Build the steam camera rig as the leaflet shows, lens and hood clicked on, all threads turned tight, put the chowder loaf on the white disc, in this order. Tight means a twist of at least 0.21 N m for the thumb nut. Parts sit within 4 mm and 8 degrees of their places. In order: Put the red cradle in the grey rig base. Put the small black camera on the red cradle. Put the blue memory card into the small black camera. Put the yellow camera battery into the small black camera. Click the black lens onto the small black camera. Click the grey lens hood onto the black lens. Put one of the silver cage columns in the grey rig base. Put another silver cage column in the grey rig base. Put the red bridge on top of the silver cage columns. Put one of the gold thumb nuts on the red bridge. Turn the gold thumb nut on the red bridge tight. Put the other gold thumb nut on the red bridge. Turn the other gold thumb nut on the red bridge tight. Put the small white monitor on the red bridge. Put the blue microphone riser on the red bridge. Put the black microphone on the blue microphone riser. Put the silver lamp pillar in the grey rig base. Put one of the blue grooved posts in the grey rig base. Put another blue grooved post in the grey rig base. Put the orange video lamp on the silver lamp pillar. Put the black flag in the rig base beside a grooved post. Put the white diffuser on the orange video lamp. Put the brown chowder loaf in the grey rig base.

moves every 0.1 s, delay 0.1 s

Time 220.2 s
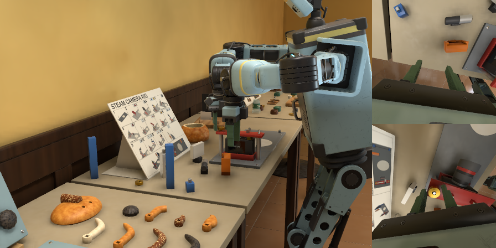C513 R533610671500600501597500525037e553539743 L540604603501600500537500593059e576539536

R500500500500450499500
R500500500499445500500
R500501500499444500500e500500501
R500500500500444500500
R500499500500444500500
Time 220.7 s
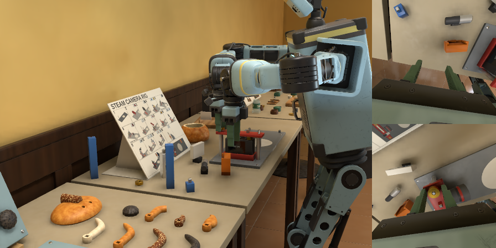C513 R533610671500600501544499590037e553539744 L540604603501600500537500593059e576539536

R500500500500445500500e500500499
R500501500500445500500
R500500500500444500500
R500500500500444500500e500500500
R499499500500444500500
